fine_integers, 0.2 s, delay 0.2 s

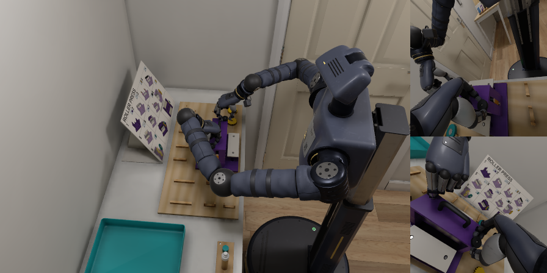R 453 -259 964, 0 0 -100, 99 12 0, 24, tips 15 26 124, 24 64 126, 6 67 126, -10 39 61, -22 39 55. L 483 -87 966, 1 0 -100, 75 66 0, 10, tips 16 -29 124, 15 -65 125, 7 -44 65, -10 -41 58, -22 -41 53. Base. Camera 293 947 2147, 14 -67 -73, -98 -20 0
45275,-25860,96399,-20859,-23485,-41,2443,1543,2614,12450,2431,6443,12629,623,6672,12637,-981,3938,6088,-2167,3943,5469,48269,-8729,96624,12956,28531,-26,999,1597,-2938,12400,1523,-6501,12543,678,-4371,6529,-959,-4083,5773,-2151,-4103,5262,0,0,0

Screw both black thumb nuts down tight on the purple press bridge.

45327,-25847,96328,-11074,-29393,-15,3393,1544,2250,12452,2332,7242,12519,625,7081,12564,-977,3930,6386,-2082,3871,5769,48342,-8549,96624,14169,27989,28,1565,1608,-2482,12423,1615,-6907,12575,678,-4371,6733,-962,-4000,5982,-2151,-4002,5372,0,0,0
